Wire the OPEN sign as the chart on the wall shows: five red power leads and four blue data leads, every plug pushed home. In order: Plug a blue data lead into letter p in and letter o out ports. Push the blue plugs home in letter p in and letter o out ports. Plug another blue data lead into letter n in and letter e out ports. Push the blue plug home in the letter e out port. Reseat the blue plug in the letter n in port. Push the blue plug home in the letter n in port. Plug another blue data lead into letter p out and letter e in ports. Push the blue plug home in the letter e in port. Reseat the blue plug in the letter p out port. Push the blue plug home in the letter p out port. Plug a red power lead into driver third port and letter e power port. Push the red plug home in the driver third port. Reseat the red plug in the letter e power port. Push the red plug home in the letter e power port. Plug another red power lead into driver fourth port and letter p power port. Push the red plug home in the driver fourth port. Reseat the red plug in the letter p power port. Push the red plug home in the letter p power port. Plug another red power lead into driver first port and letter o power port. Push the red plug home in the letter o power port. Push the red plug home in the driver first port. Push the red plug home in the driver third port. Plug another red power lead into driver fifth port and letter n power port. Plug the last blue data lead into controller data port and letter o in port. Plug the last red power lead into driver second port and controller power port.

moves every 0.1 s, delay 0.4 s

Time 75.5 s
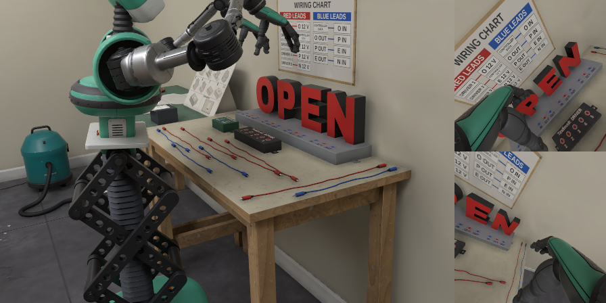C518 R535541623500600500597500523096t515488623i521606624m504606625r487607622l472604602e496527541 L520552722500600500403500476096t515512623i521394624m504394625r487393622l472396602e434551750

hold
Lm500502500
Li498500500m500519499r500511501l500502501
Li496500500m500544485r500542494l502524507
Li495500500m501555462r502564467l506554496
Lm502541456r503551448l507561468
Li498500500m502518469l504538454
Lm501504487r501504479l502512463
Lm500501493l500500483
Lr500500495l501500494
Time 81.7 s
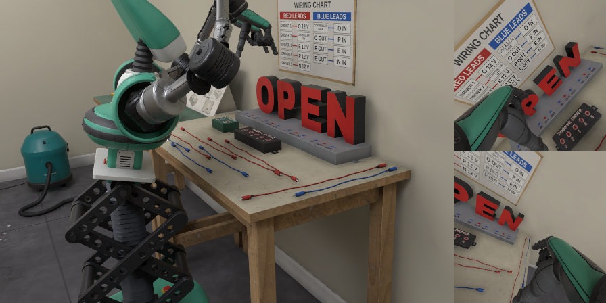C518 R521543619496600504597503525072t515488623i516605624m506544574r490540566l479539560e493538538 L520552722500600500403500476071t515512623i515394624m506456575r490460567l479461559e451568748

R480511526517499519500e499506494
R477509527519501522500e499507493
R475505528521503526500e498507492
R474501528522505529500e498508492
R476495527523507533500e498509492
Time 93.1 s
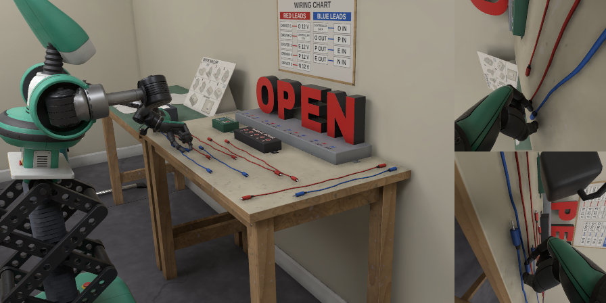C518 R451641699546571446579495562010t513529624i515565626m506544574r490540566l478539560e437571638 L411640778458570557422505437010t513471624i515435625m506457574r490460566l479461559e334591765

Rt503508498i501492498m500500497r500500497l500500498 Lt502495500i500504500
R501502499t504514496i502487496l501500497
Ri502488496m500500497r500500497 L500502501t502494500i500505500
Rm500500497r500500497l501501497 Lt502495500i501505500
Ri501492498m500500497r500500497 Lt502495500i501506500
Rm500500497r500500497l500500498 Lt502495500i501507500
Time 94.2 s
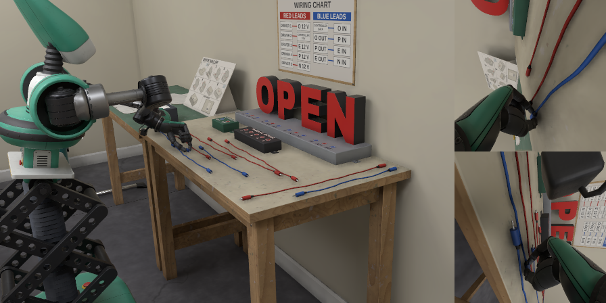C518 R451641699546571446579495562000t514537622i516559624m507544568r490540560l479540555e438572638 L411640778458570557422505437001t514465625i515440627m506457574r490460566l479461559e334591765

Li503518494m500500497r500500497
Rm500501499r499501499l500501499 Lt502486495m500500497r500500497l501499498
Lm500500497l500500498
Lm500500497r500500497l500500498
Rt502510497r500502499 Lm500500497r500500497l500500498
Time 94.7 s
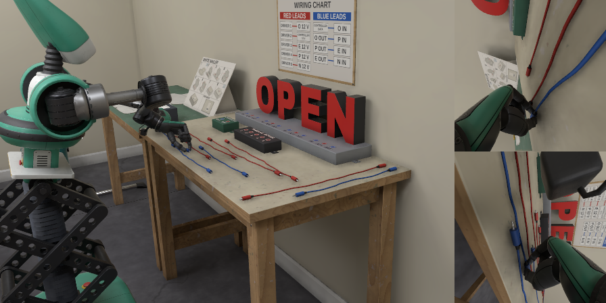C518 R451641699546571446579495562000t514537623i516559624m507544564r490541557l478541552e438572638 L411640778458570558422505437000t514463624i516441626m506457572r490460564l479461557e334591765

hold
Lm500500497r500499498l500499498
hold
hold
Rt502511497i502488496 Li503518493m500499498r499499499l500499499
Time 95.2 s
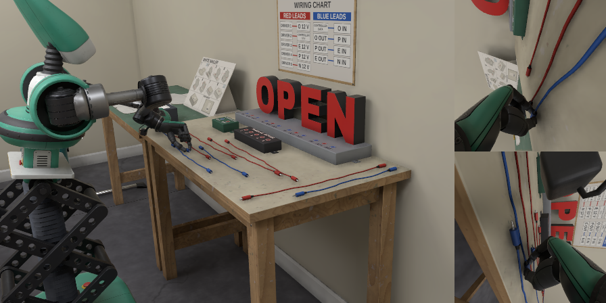C518 R451640699546571446579495562000t514537623i516559624m507545563r490542556l478542551e438571638 L411640778458570558422505437000t514462624i516441626m506456567r491460559l479460554e334591765

R500501499
hold
Rt502511496i502487495 Lr500499499
Rt502512496
hold
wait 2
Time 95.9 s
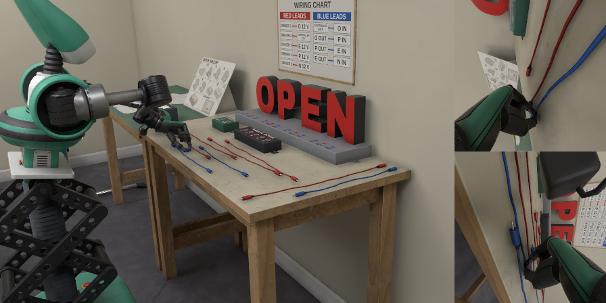C518 R451640699546571446579495562000t514537623i516559624m507545563r490543556l478542551e438571638 L411640778458570558422505437000t514463624i516441626m506455563r490459557l478458551e334591765

R500500500
hold
Rt503511496i502488496
Rt502506498i501493498m500500499
Rt502503499i501496499
Ri500496499m500500501r500500501l501500501
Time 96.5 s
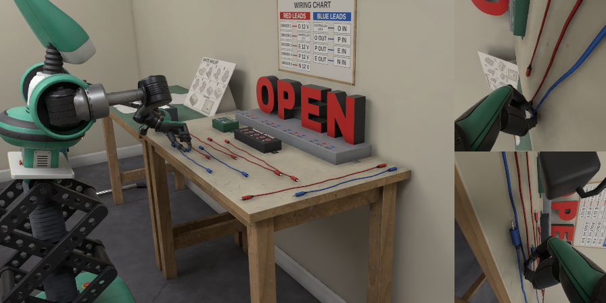C518 R451640699546571446579495562000t514537623i516559624m507545563r490543556l478542551e438571638 L411640778458570558422505437000t514463624i516441626m506455563r490458556l478458551e334591765

hold
Rr500499501
Rm500500501r500499501l500499501
R500499500 L499501499
R503490501503501501500t501503499m500500501 L502493500497499498500
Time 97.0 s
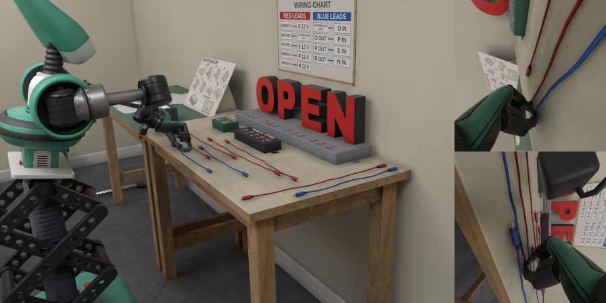C518 R451640699546571446579496562001t514536623i516559625m507545563r490543556l478542551e438571638 L411640778458570558422505437000t514463624i516441626m506455563r490458556l478458551e334591765

R507480504508502502500 L507482500494498494500
R512473507512504504500 L514473500492497490500t501489496i502515494r500499499
R515472508515505505500 L519471499490496488500t501493498i502511496
R518474510516505505500 L521474500489496487500t501494498i502509497r500499500
R519477511516505505500e507492485 L522477500490496486500t501492498i501508498m500500501r500500501l500500501
R519480511516505505500e506493487 L523479500490496486500
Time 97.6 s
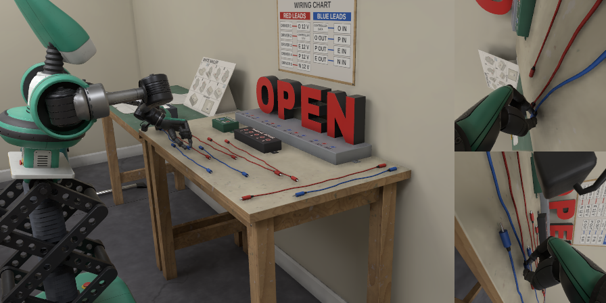C518 R453636700544574450580493560001t514536623i516559625m507545564r490542558l478541552e439569635 L412637778460574554423506436000t514463624i516442626m506455563r490458556l478458551e333590766

R519482510516505505500 L523481500490496486500m500500502r500500501
R519483510516505505500 L523483500490496486500
R519484510516505505500 L523484500490496486500e506496500
R518486511517505505500 L522485500489496486500
R518487511517505505500 L522486500489497486500
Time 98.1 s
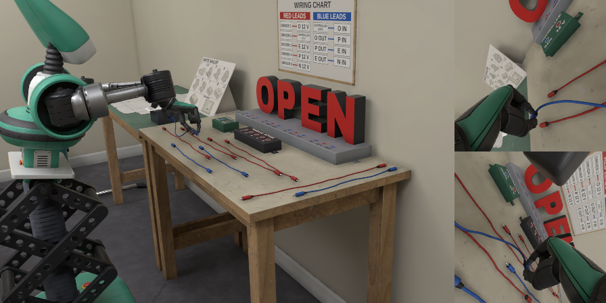C518 R462623706533590470586485549002t514535623i516559625m507545565r490542558l478541552e443565627 L424624777478591535430510429001t514464624i516442626m506455564r490457557l478458552e336587766

R518488510516505505500 L522488500490497486500
R517489510516505505500 L522489500490496487500
R518490511516505505500t500504499 L522490499490496487500
R518490511517505505500e502504495 L522490499490496486500
R518491512517505505500e501503496 L523491500490496486500
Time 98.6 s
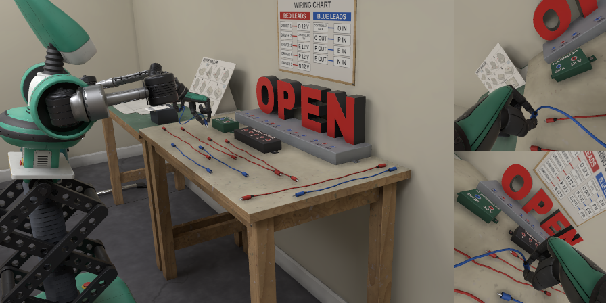C518 R471615713522597497592480535002t514535623i516559625m507545565r490542558l478541552e446567621 L438616777501599515439512422001t514464624i516442626m506455565r490457557l478458552e339587766

R518492512516505505500i501496499 L523492499490496486500
R518493512516505505500t500505499i501495499 L524493499489496486500i502509497l501501500
R518494513517506505500t500504499i501496499 L525495498489496486500t502490497i502511496m500500499
R518496514517506505500 L526496498490496486500t502492498i502509497
R517497515516505504500t501506498i501495498 L526497498490496486500t501490497i501510496
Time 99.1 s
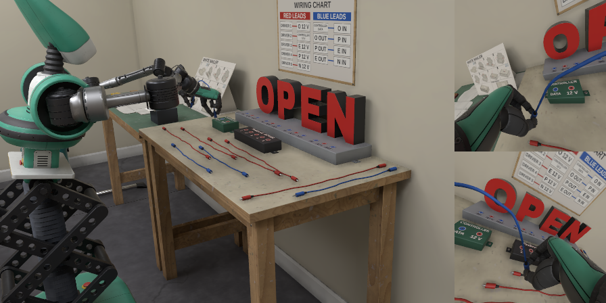C518 R481609720514596525596481520002t514535623i516559625m507545565r490542558l478541552e447569617 L452610776525597497447510416001t514464624i516442626m506455565r490457557l478458552e343588764

R517500516516505504500t502507498i501493498m500500499r500501499l500501499 L526500497490496486500t501488497i501512496m500500499r500500499l500499499
R516502517516505505500t502509498i501492498 L526503497490496487500t502487496i502513496
R512506515513504504500t502510497i501491497 L522505496492497489500t502486495i502514495m500500499
R507507512510503502500t502511496i501490496m500500499r500500499 L517506496495497491500t502485495i503516494
R503506508506502501500t502511496i502489496e498504505 L510506497497498495500e504504498
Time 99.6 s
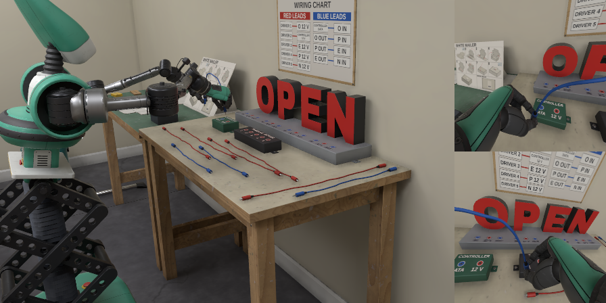C518 R491606729509585552599487505001t513536623i516559625m507545565r490542558l478541552e446575619 L466607774549585480456505410001t514464625i516442626m506455564r490457557l479459552e349592761

R501503505503501501500t502509497i501491497 L505504499498499497500t502489497i502512496m500500499r499499499
R500501502t501505499i500496499 Lt501493498i501508497
Rt501503499i500497499 Lm500500501r500500501
Rm499500501r500500501 Ll500501501
Rl501499501 Lm500501502
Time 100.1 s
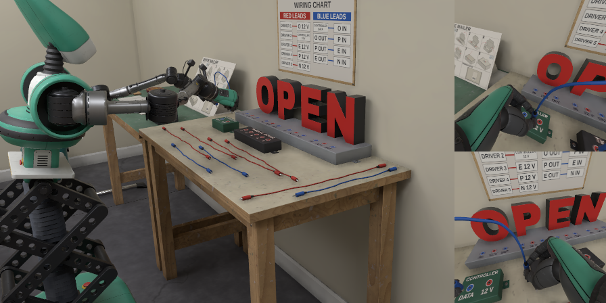C518 R497609737508573568600493496000t513537623i516558624m507545563r490543556l478542551e445580623 L478610772564572473461500408000t514464624i516443626m507455563r490457556l478458551e354597758

Rt502505499i501495499m500500502
hold
hold
B504499500
B510497500
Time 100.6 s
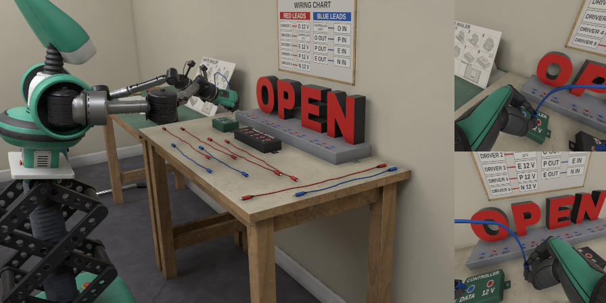C518 R497609737508572569600493496001t513536623i516558625m506545564r490543557l478542552e445580623 L478610772565571473462500408001t514464625i516442626m507455564r490457557l478459552e354597758

B516496500
B521495500
B526494500
B529493500
B531492500
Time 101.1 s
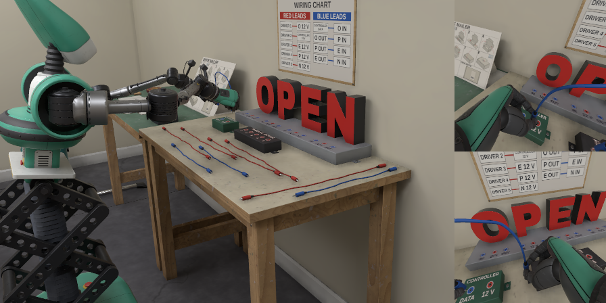C518 R498608737508572569600493496001t514536624i517558625m507545565r490543557l479541552e447580624 L480609772566570473462500408000t514464625i516442626m507456565r490457557l478459552e356597758

B532492501
B532492501
B531492500
B528493500
B524494500
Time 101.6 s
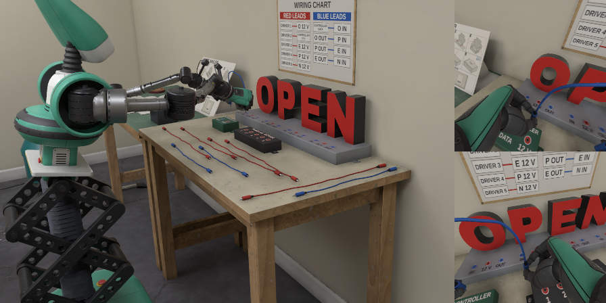C518 R513609741508572569600493496001t514536624i517558625m507545565r490543557l479541552e461580627 L494610776565571473462500408000t514464625i516442626m507456565r490457557l478459552e370597762

R498498500 B519495500
B514497500
B507498500
hold
hold
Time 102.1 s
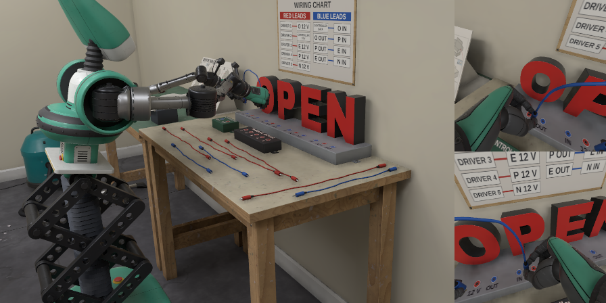C518 R529609745507572569600494496001t514536624i516558625m507545565r490543557l479541552e477580631 L511610780565571473462500408000t514464625i516442626m507456565r490457557l478459552e386597766

hold
hold
hold
hold
hold
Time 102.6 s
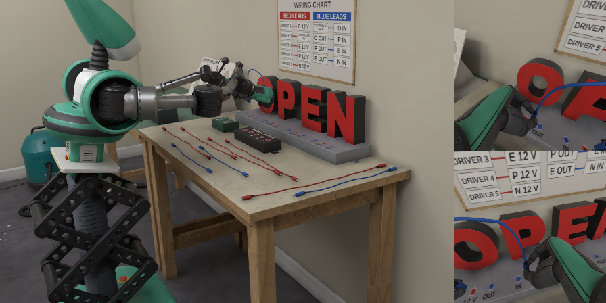C518 R532609746508572569600493496001t514536624i516558625m507545565r490543557l479541552e480580632 L514610780565571473462500408000t514464625i516442626m507456565r490457557l478459552e390597767

R499499501 L501499499t502492498i501508498r500501501
R500505509499500500500 L508505497497500502500
R502512518498500500500 L516512496495500504500
R502520522497501500500t501506498i500494498 L520520495494500505500
R502523521497501499500t501508498i500493498m500500499 L519525495494500505500t501492497i501509497
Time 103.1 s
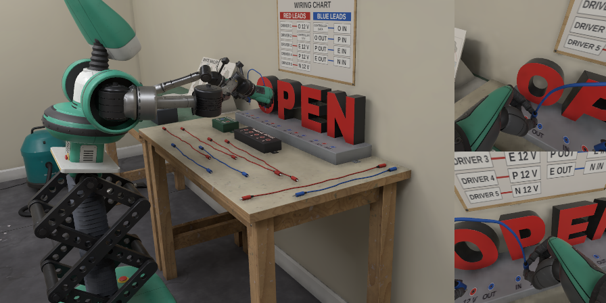C518 R533609746508572569600493496001t514536624i516558625m507545565r490543557l479541552e480580632 L514610781565571473462500408000t514464625i516442626m507456565r490457557l478459552e390597767

R500521513498500499500t502509498i501491497l500501499 L512522497496500503500t501490497i502511496r500499499
R500515506t502510497i502490496m500500498r499500499 L505515498t501489497i502512496m500499499l501499499
R500508501t502509497i502491497 L501509499t501490497i502510497r499499498
R500503500t501505499i501496499 Lt501492498i501508498r499500499
R499502500m500500501 L499501500l500500501
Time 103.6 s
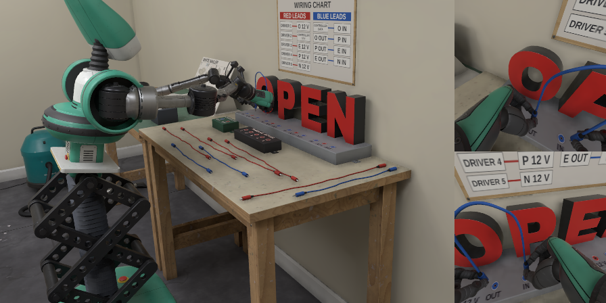C518 R534617755508575566600493496000t514536624i516558625m507545565r490543557l479541552e474582644 L522618778560572466462489408000t515464625i516442626m507456565r490458558l478459552e399597761

R499501500r500500501l501499501 Lm500501501r500500501
Rt501506498i500494498
hold
hold
R500499500
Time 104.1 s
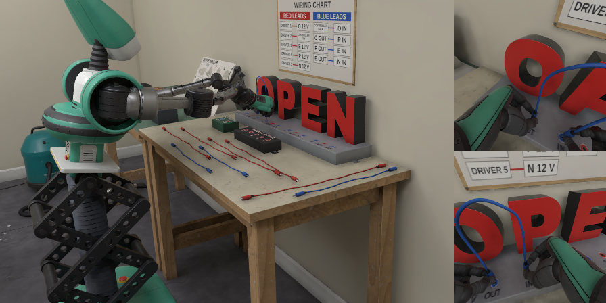C518 R534622756508575565600493496000t514536624i516558625m507545563r490542557l478542551e472584647 L523623778560572465462487408000t515464625i516441626m507455564r490457557l478458551e401598760

hold
hold
hold
hold
hold
R500501500498501501500 L500501498504500499500
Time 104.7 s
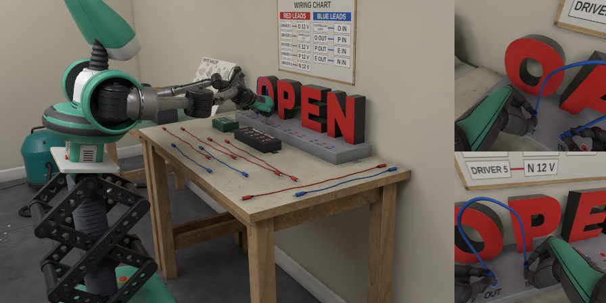C518 R534622756508575565600493496000t514536624i516558625m507545564r490542558l479541552e472584647 L523623778560572465462488408000t515464625i516441626m507456565r490457558l478458552e400598760

R500502500497501501500 L500502497507500498500
R500503500 L499504498505500499500
R501503499499500500500 L499505499
R500503499 L500504500t500493498l501501500
R500503500 L500504500
L500504499t500491497i502510496
L500503499500500500500t499490497i502512496m500499499r500500499l500499499
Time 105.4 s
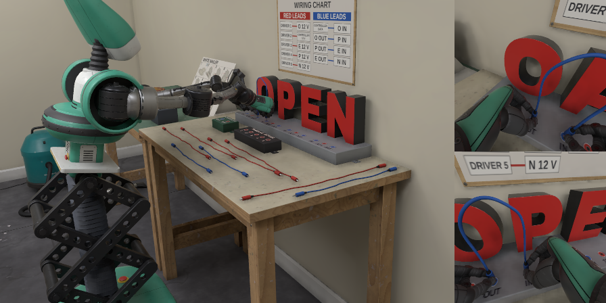C518 R534623756508577563600494495000t514536624i516558625m507545564r490542558l479541552e470584649 L523624777561574470462494408000t515464625i516442626m507456565r490457558l478458552e399600760

Ri501494498m499500501 Lt500488496i502513496
Rt500507498i501493498 Lt500486495i502514495
Rt500508498i501492498 Lt500485495i502515495m500500499r500500499
Rt501510497i502490497m500500499r500501499l500501499 L500503500i502516494
Rt501511497i502489496 Li503516494
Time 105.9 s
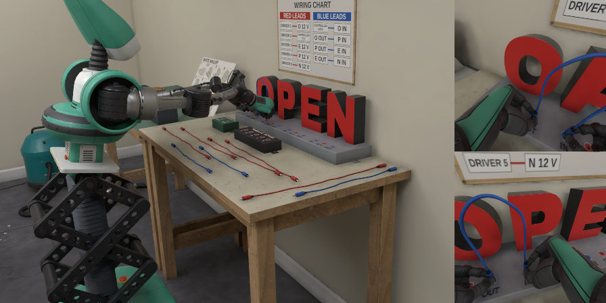C518 R534624756508577563600494495000t514536624i516558625m507545564r490542558l479541552e470584649 L523625777561573470462495408000t515464625i516442626m507455564r490457557l478459552e399600760

Rt501513496i502487495m500500498 Lr500499499
R500502500t500508497i501491497r500500499 L500504500
R500504500t501510497i502490497 L500506501
R500507500t501512496i502489496 L500508501
R500508501t501513496i502488496 L500509500
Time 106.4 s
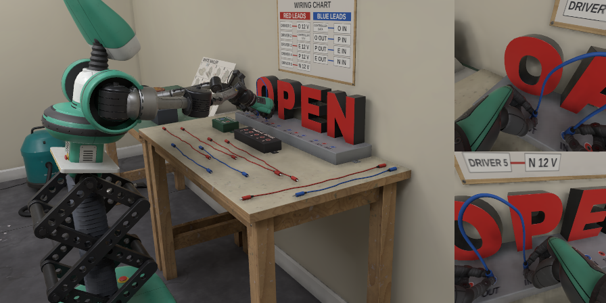C518 R534624756508577563600494495000t514537624i516557625m506545564r490543557l478542551e470584649 L523625777561573470462495408000t514464624i516443626m507455563r490457556l478458551e399600760

R501507501t501514495i502487495
Rt501512496 L500506500
Rt503510497i501489496
hold
hold
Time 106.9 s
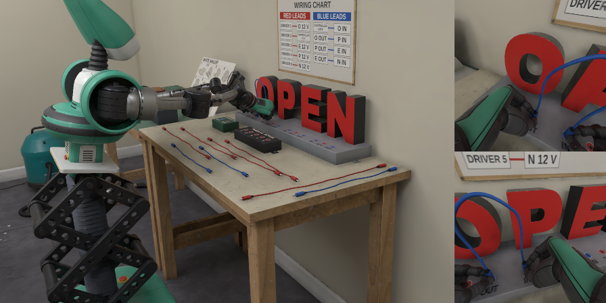C518 R534626756508577563600493495000t514539623i517556625m506545563r490543556l478542551e470585649 L523626777561573471462495408000t514464624i517443626m507455563r490457556l478458551e399601759

R499501503
Rt502506498i501493498 L501505500t501489496i501510496
R499500501t501502499i501498499 L500502500t500497499i500503499
R500500500t500499500i500501500 L500500499t500501500i500499500
R500500500t500498500i500501500 L500499499t500501500i500499500
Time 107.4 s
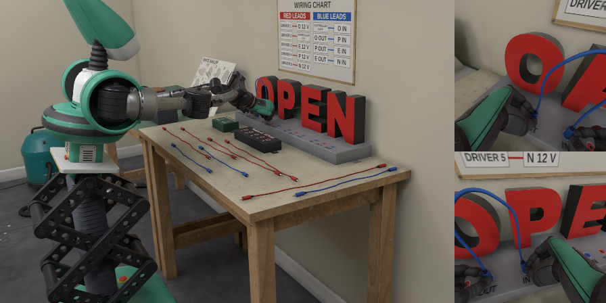C518 R534626755508577563600494495000t513543622i517554624m506544563r490543556l478542551e470585649 L522626777562573471462495408000t514464624i517443626m507455563r490457556l478458551e399601760

R499498500t500497500i499502500 Lt500502500i500498500
R499494501503500502500t500497500i499502500 L500496499501500499500t500502500i500498500
R500491502505500503500t500495501i499504500 L500492499501500497500t500505500i499495500m500500502r500501502l500501501
R500489502506500504500i500504499 L500489499502500496500t501504500m500502504r500502503l501502503e495497504
R499489502506500504500t501497500 L499490499502500496500i499498499m500503505r500502507l501503504
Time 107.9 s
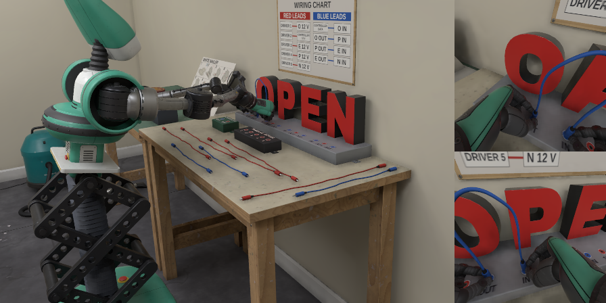C518 R534626755508577563600494495000t512542622i517555624m506545563r490543556l478542551e471586648 L522626777561574470462495408002t514465624i516441626m507455563r490457556l478458551e399601760

R500493501504500502500t501499500i500501500 L499493499m500500505r500501504l501501505
R500497500502500501500m500500501r500500501 L500497499m500500504
Rt501497501i499500501m500498504r500498504l500500503 Lm500500504r500500502l500500503
Rt502496501i500501501m500499507r500499503l500499504
Rt502495501i500502501m500500505r500498507l501497504 Lm499500502r500500502l500500502
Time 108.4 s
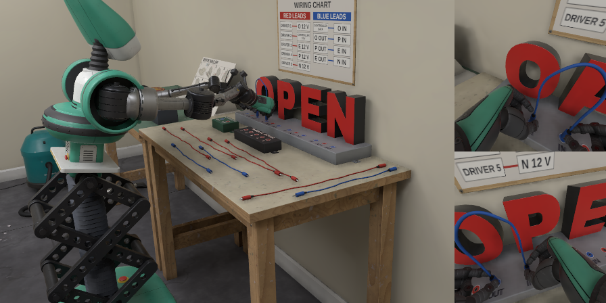C518 R534621756504572570600500495001t512536623i516560624m506545563r490543556l478542551e472585646 L522622777565571472462499408008t514470624i515437626m507458568r490459561l479461555e397600761

Rm500500503r500499505l501498504 Lm499499502r500500502
R500500500t501502500i500498500m500500506r500499506l501499505 Lt500496500i500502500r500501502
R501500501t500504500i500495500r500500503 L501500500501501500500t500495500i500504500m500499502r500501502
R501500502m500501504l500500502 L502500500t500495500
Rt500503500i500495500 Lt500495500i500504500
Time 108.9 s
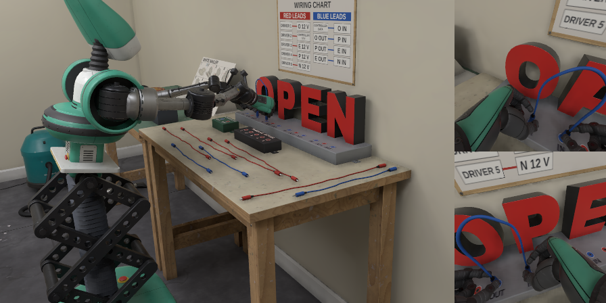C518 R534621756503571570600500495006t515532624i516563625m506543569r490541562l478540556e472585646 L523622777565571472462499408008t515470624i515437625m506457572r490459564l478461559e397600761

Rt500503500i500495500 L500500500500500499500t500495500i500504500
Lt500495500i500504500
Rt501500500i500498499 Lt500497500i500505500
Rt500505498i501493497m500500499r500500499l500500499 Lt501496499i501504499m500500499
Rt500506498m500500497r500500497l501500497 Lt501492497i501508497m500500497r500500497l501500498
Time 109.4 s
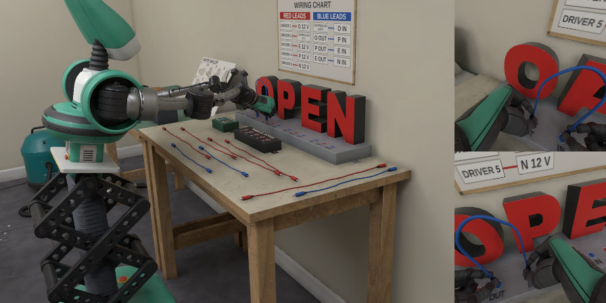C518 R534621757503571570600500495000t515536624i516558626m506544574r490540566l479539560e472585647 L523622777565571472461500408000t515464625i516441625m506456574r490460566l478461559e397600761

Rt500509498i501492498 Lt501490496i502509496
Rt501507498i501494498m500500497r500500497 Lt501488496i502510496m500500497r500500497l501500497
Rm500500497r500500497l500500498 Lt500491498i501508498m500500497r500500497
Ri502492497m500500497l500500498 Lm500500497r500500497l500500498
Ri501492498m500500497r500500497l500500498 Lm500500497r500500497l500500498
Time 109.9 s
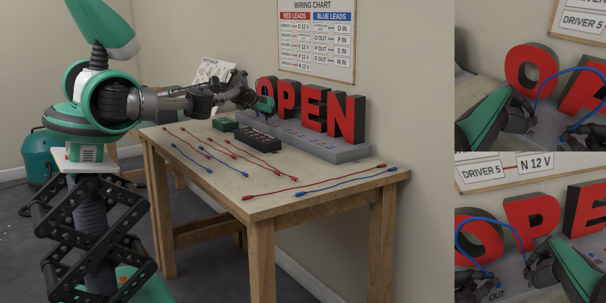C518 R534621757503571570600500495000t515536624i516555625m506544572r490540564l479539558e472585647 L523622777565571472461500408000t515462625i516444625m506456573r490460565l479461558e397600761

Rm500500497r500500497l501501498 Lt501491497i502509497m500500497r500500497l500500498
R500500501
R500502501m500500497r500501498l500501498 L500502500t501490497m500500497r500499498l500499498
R500504501 L500504500
R500506500t500509498i501492497m500501498 L501506500
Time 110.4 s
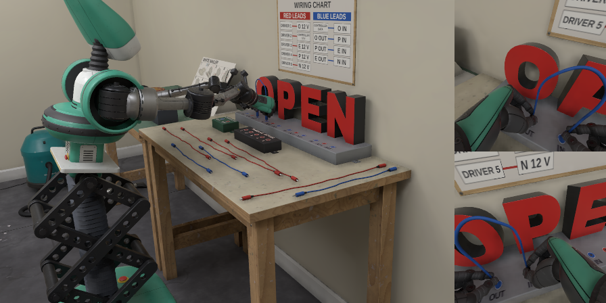C518 R534621757503571570600500495000t515537624i516554625m506544568r490540560l479539555e472585647 L523622777565570472461500408000t515461625i516444626m506456568r490460560l479460555e397600761

R500509500500500500500t501511497i502490496m500501498r500501499l500501499 L501508500t500489496i501511496m500499498r499499499l500499499
R501512501t501512496i502489495e499501501 L501511501t500487495i501513495
R501513501t501514495i503487495r499501499l500501499e499501502 L501513502t500485495i502515495r500499499l500499499
R501514501t500516494i502485494r499501499e498504502 L501514502t500484494i502516494m500500499r500499499
R501515501t500517494i502484493 L501515501t500482493i503517493
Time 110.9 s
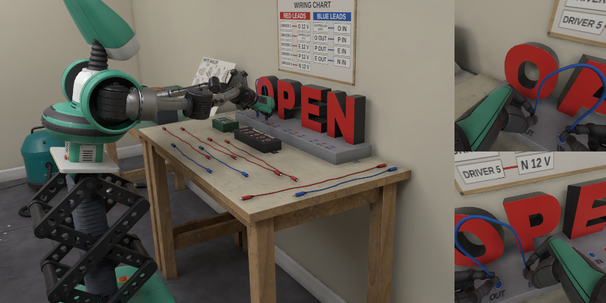C518 R534621757504570571600500495000t516536624i516553625m506545564r490541558l479540552e471585647 L523622777566570472461501408000t516461625i517444626m506456565r490459558l479459553e397600761

Rr500501499 L501515501t500481493i503518493r500499499l500500499
R501512502 Lr500499499
hold
hold
L502510502
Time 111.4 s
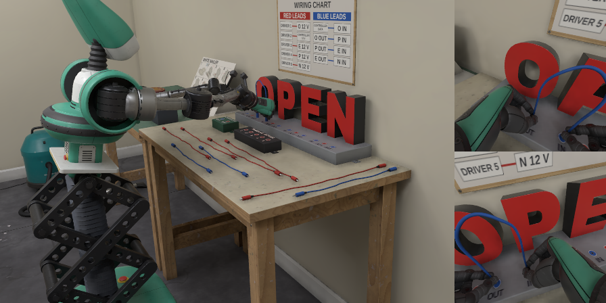C518 R534623757504570571600499495000t517537624i516553625m506545563r490542557l478542551e471586648 L523624777566570473461501408000t517460625i517444626m506455563r490458557l478458552e397601760

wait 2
R500505501 L501504501i500519492
R500500500t500513495i502488495m500500501r500500501l500500501 L500500500t499487495i500515494m500500502r500500501l500500501
R500499500t499502499i500500499m500500502r500497503 L500499500t498500498i498504497m500501506r500501504l501502503
R500499499t499493500i499510500m500499506r500498505l501497505 L499499500t498510500i498493499m500501510r500502508l501502507
R500496494t499491500i498511500m500499510r500498508l501498507 L495496502t498512500i497491500m500501508r500502505l501502507
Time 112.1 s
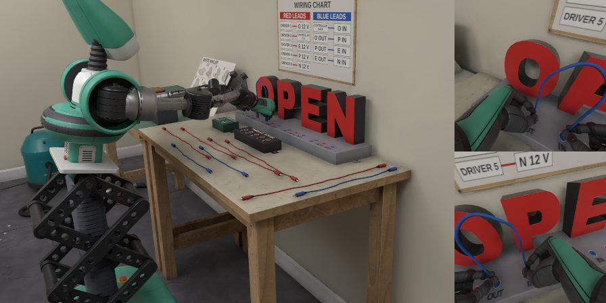C518 R534623757504570571600499495000t517537624i517554625m506545563r490543556l478542551e471586648 L523624777566570473461501408000t518459624i519444626m506455563r490457556l478458551e397602760

R500492489t499490500i498512500 L489492504t498512500i497491500m500500506r500500502
R499486484t499495500i499505500r500500504l500500504 L484487506t500506500m500500502r500500502
R499482480t500499500 L482483507t500501500i499499500r500501503l500500501
R499478479r500500501e514491474 L482478507
R499477482e512489478 L483477507i500501500r500500502
